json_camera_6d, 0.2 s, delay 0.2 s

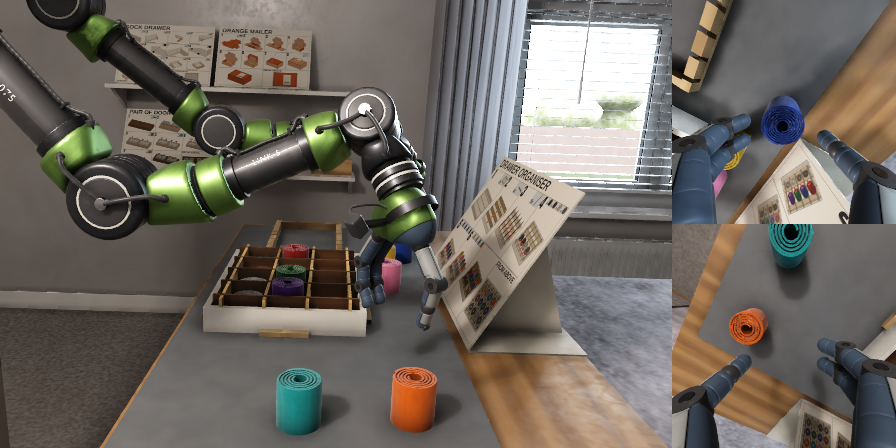R 79 104 748, -4 97 25, -63 -22 74, 72, tips 0 -45 145, 12 44 147, -12 44 147. L 155 2 1345, -4 97 24, 89 -8 44, 72, tips 0 45 146, 12 -44 147, -12 -44 147. Base. Camera 415, 4 -97 -24
{"right": {"position": [0.079, 0.104, 0.748], "rotation": [-0.773, 0.127, -0.622, -0.633, -0.218, 0.743], "gripper": 0.072, "thumb": [0.000, -0.045, 0.145], "index": [0.012, 0.044, 0.147], "middle": [-0.012, 0.044, 0.147]}, "left": {"position": [0.155, 0.002, 1.345], "rotation": [-0.450, -0.233, 0.862, 0.892, -0.077, 0.445], "gripper": 0.072, "thumb": [0.000, 0.045, 0.146], "index": [0.012, -0.044, 0.147], "middle": [-0.012, -0.044, 0.147]}, "base": [0.000, 0.000, 0.000]}

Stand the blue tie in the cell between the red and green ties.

{"right": {"position": [0.098, 0.118, 0.695], "rotation": [-0.791, 0.118, -0.600, -0.610, -0.213, 0.763], "gripper": 0.072, "thumb": [0.000, -0.045, 0.145], "index": [0.012, 0.045, 0.147], "middle": [-0.012, 0.044, 0.147]}, "left": {"position": [0.155, 0.002, 1.345], "rotation": [-0.450, -0.233, 0.862, 0.892, -0.077, 0.445], "gripper": 0.073, "thumb": [0.000, 0.045, 0.146], "index": [0.012, -0.045, 0.147], "middle": [-0.012, -0.045, 0.147]}, "base": [0.000, 0.000, 0.000]}
